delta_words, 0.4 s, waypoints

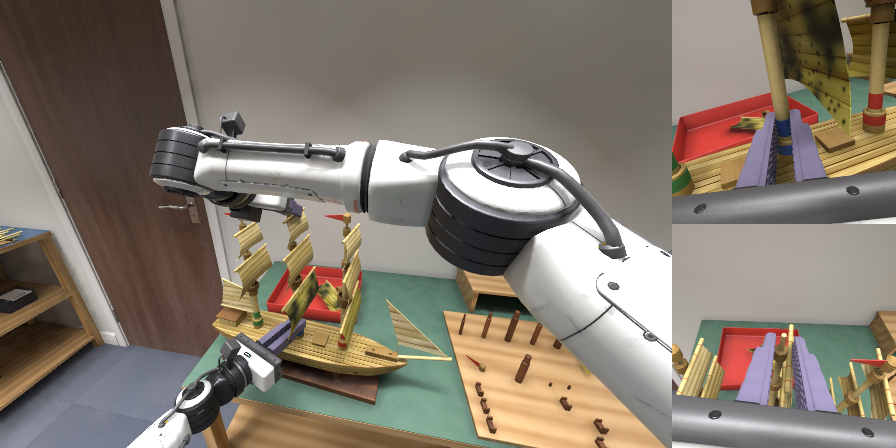R -94 185 495, 27 52 81, 95 0 -32, 20. L -98 492 492, 56 9 83, 83 0 -56, 15. Base. Camera 623, 0 40 92, 100 0 0

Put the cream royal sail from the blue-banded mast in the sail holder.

R right 9 up 73 near 1 close 20 L right 0 close 15 B500500500
